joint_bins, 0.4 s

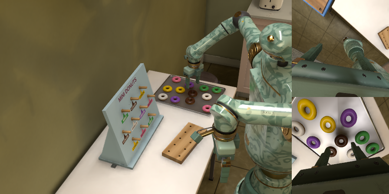R joints 10 97 -40 100 107 -61 77, 323 -555 83, 1 0 -100, -80 -59 -1, 66. L joints 11 133 6 113 164 -99 51, 359 386 434, 0 0 -100, 0 -100 0, 110. Torso joints 326. Base. Camera 567 1164 1279, 1 -80 -60, -100 1 -4

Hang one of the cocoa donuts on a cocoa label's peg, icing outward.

127 124 128 125 125 129 127 152 128 128 128 128 128 128 128 255 128 128 128 128
